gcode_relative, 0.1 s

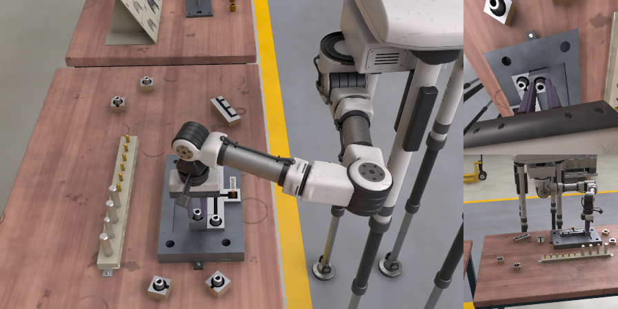R 616 244 940, 0 0 -100, 100 -5 0, 19. Base. Camera 582 1038 1895, -4 -71 -70, -100 7 -1

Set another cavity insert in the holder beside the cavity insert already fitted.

G91 G1 X0.1 Y0.1 Z-2.2 A0.0 B0.0 C0.0 S0.0
